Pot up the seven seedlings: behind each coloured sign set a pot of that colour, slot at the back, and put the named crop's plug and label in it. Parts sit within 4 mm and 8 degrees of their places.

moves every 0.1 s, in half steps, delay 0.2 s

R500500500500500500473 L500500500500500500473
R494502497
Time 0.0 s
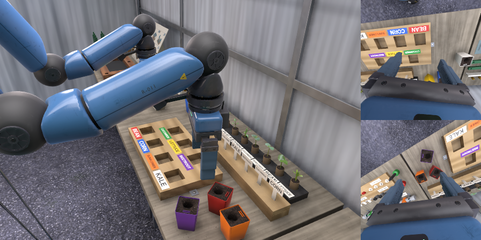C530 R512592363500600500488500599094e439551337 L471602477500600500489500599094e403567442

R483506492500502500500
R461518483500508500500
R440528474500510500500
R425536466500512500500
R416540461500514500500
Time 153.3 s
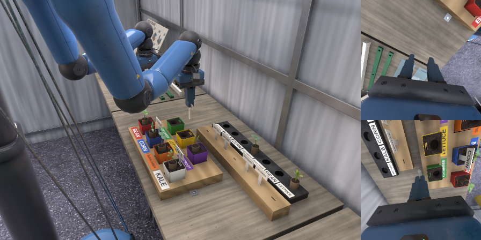C530 R502614474501600500408501460001e468571403 L463616528500600500427500432035e407576475

R397502512
R401502512
R413504510
R440510506
R468514504
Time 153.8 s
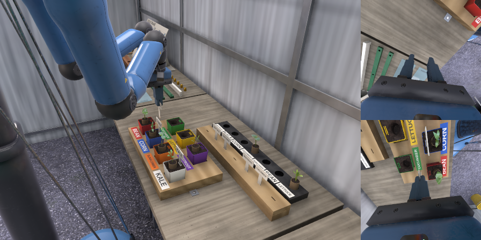C530 R475614476501600500408500460001e459573400 L463616528500600500427500432035e407576475

R488510502
hold
hold
hold
hold
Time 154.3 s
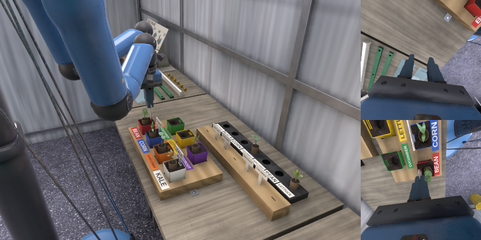C530 R471616477500600500408500460001e458573400 L464616528500600500427500432035e407576475

hold
R500500500
R502502500
R502506500
R500510500
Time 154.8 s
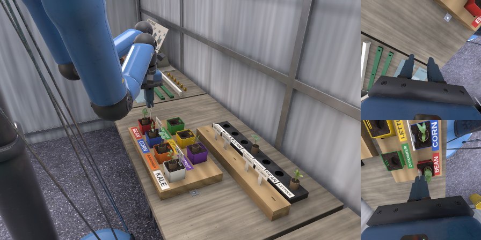C530 R471617477500600500408500460001e458573400 L463616528500600500427500432035e407576475

R498510500
R498510500
R500510500
R500510500
R500510500
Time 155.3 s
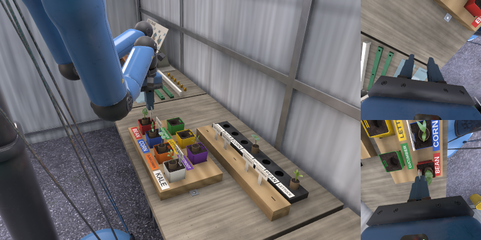C530 R471619477500600500408500460001e458573399 L463616528500600500427500432035e407576475

R500510498
R500510498
R500508500
R500504500
hold
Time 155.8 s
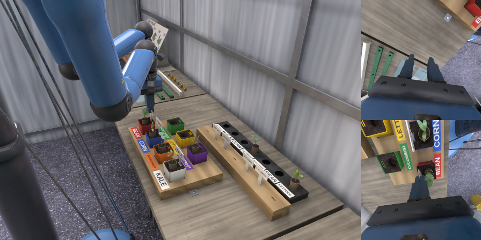C530 R471622477500600500408500460001e457574399 L463616528500600500427500432035e407576475

hold
R500500500500500500510
R500500500500500500508
hold
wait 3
R500492500
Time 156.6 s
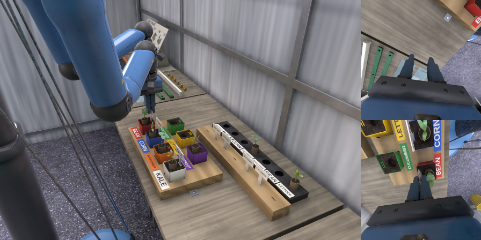C530 R471622477500600500408500460007e457574399 L463616528500600500427500432035e407576475

R500480500
R509470495
R524464486
R547474473
R571492460
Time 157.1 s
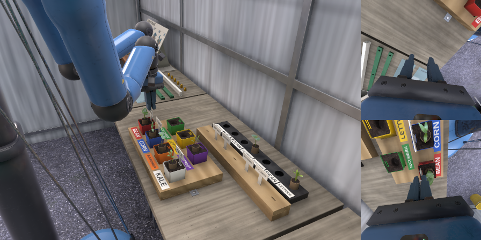C530 R473617476500600500408500460007e458574399 L463616528500600500427500432035e407576475

R586506452
R594512450
R594514448
R592514449
R592514451
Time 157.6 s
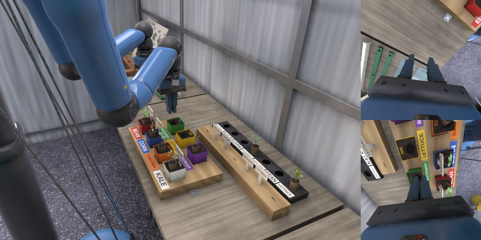C530 R497618463499600500408500460007e463575393 L464616528500600500427500432035e407576475

R594514450
R596514450
R596514448
R590512451
R583512456
